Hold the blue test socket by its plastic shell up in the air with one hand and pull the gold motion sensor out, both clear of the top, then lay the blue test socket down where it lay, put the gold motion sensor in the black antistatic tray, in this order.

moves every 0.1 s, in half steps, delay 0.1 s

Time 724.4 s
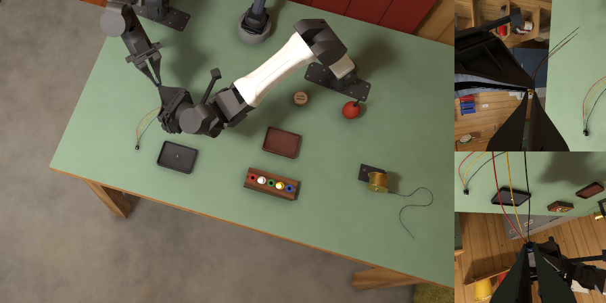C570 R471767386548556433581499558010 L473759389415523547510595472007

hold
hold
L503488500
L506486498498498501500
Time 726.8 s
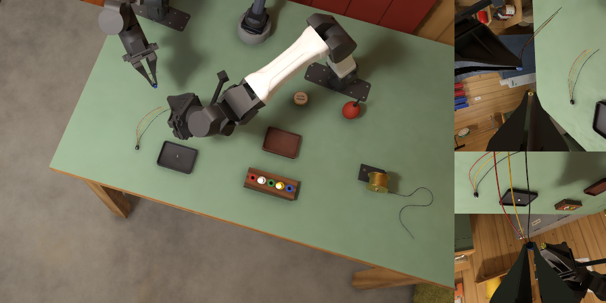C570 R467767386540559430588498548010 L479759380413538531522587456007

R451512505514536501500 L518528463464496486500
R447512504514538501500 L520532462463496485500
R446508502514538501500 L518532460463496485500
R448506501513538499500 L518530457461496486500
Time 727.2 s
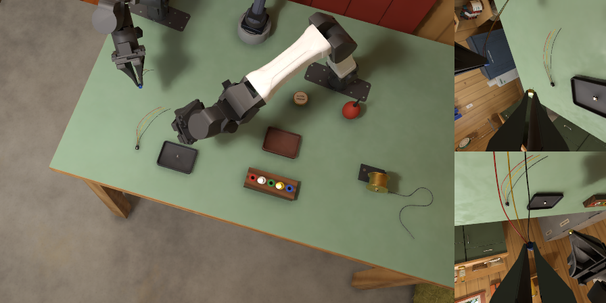C570 R457770387521566428597495524010 L482767373418553518532571437007

R446508502511538501500 L520530456463496488500
R446510505513538502500 L520532459464496486500
R446510505514538501500 L523534459463496485500
R448508501514538501500 L522530462463496485500
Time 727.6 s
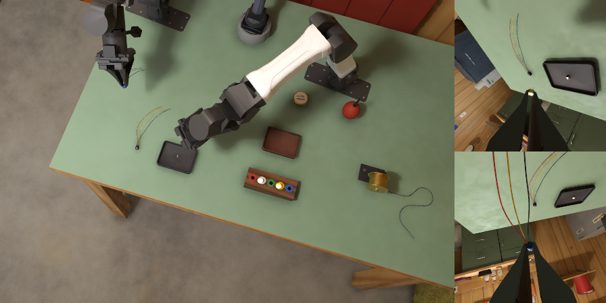C570 R447772388503572430600495498010 L486774365423564502539549422007

R448514501514538501500 L521526463463496485500
R449524497513538499500 L519526464463496485500
R453550488511536501500 L518524463463498488500
R457576479511534501500 L518524463463498488500
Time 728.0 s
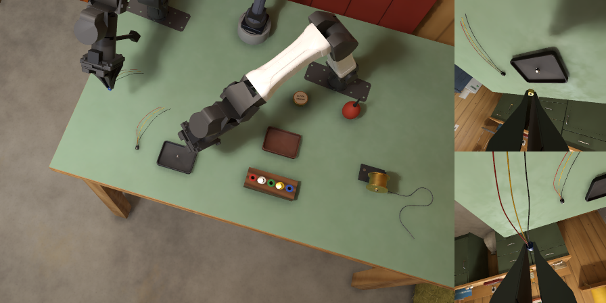C570 R437776388486578439596496473010 L490780358431570483546524414007

R459594475510530502500 L515522466467498489500
R462600475508526501500 L512518474471498491500
R469588479507518499500 L507508483
R477570486506512500500 L502500493492500499500
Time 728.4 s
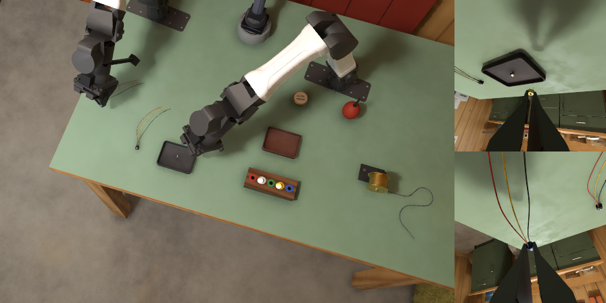C570 R429793383474581447589499455010 L493786351437571468548502412007

R486550491
R492536494
R495526497
R497520500
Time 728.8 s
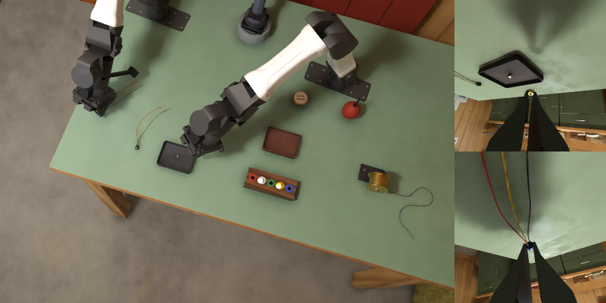C570 R427802381473582449588500452010 L493786351437571467548502412007

R497516503
R498514501
R497512500
R494510502
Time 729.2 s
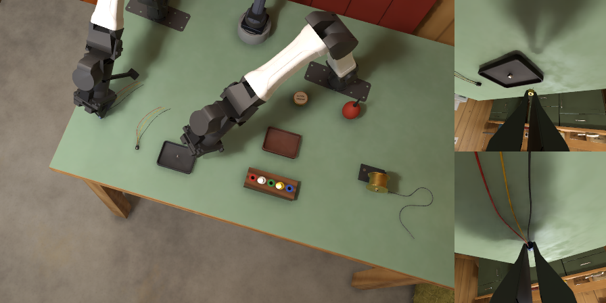C570 R427804380473582450588500452010 L493786351437571467548502412007

R497508503
hold
hold
R498506501500502500513
hold
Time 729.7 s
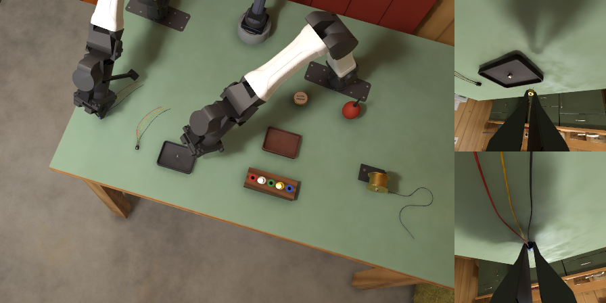C570 R427804380473582449588500452010 L493786351437571467548502412007

R495506504
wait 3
R499484508 L479498492
R502462514 L460504485497500503500
R507436526 L449516478
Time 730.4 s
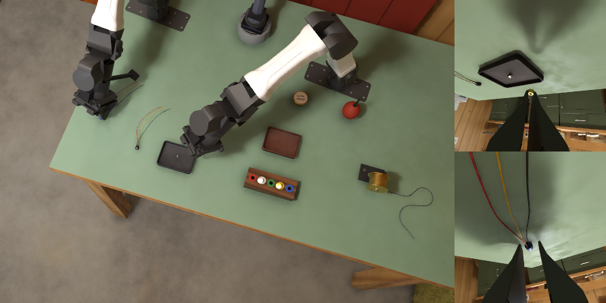C570 R427804381473582449588499452023 L492786351437570467548501412007

R513416536 L453526480497500503500
R520410547 L467530489498500501500
R524418548 L480528496
R518452532 L490520498
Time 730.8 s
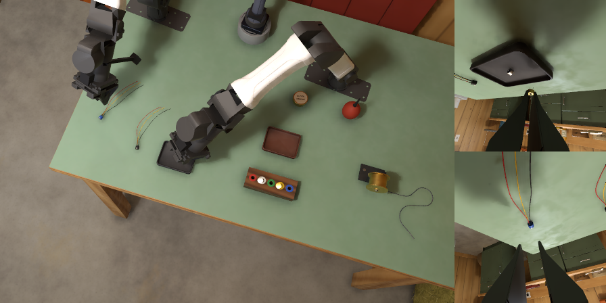C570 R430790388473582450588500452023 L484790348436568466547501412007

R509480516 L493514498
L495510497
L496510498
hold
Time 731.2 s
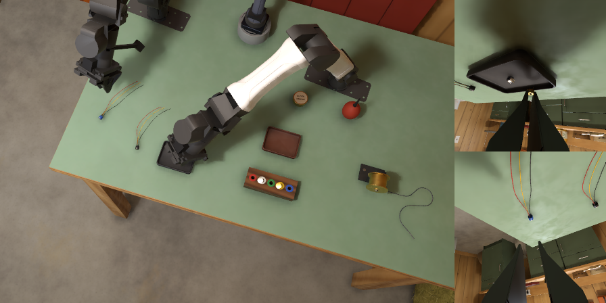C570 R433784392473582450588500452023 L483793347436569466547501412007

hold
L500508500
hold
L500510500
L501514502
L502518506
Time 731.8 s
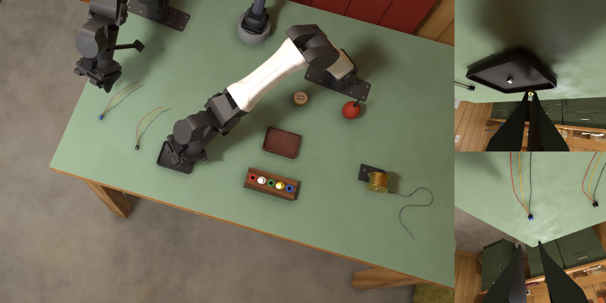C570 R433784392473582450588500452023 L482793347435568466547501412007

L504520505
L503518503
L501512502
L501512502
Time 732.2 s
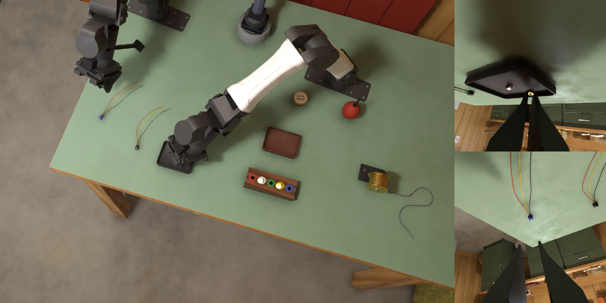C570 R433784392473582450588500452023 L483795348435568466547501412007

L503514503
hold
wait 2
L505512503503498497510
L505510503
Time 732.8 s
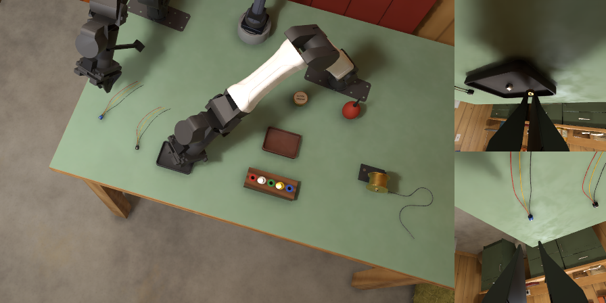C570 R433784392473582450588500452023 L482795347435567466547501412007

L504510507502500496500
L504506505
L505488503
L507464508
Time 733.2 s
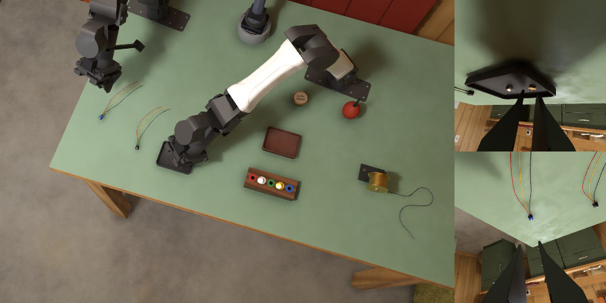C570 R433784392473582450588500452023 L483795348435568466547501412017

L518436511
L526414515498500501513
L534402518
L537410524
